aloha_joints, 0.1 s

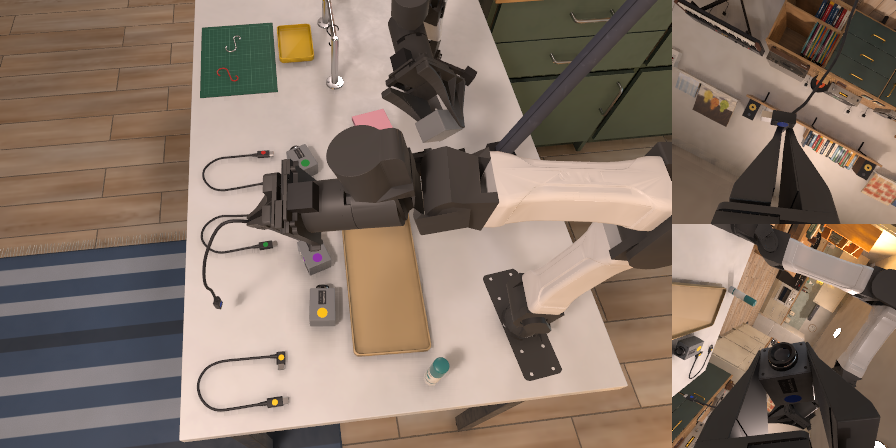R joints 55 -34 140 -1 59 43, 147 23 236, 5 98 -21, -63 19 75, 45. L joints 14 -10 97 21 85 16, 474 170 318, 89 -31 -32, 22 93 -29, 6. Camera 453 488 859, -12 -47 -87, -97 24 1
[0.240, -0.172, 1.698, 0.370, 1.479, 0.278, 0.08, 0.959, -0.594, 2.435, -0.025, 1.025, 0.752, 0.59]

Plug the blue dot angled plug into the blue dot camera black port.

[0.330, -0.325, 1.811, 0.325, 1.547, 0.354, 0.00, 0.963, -0.554, 2.443, -0.203, 0.961, 0.881, 0.46]
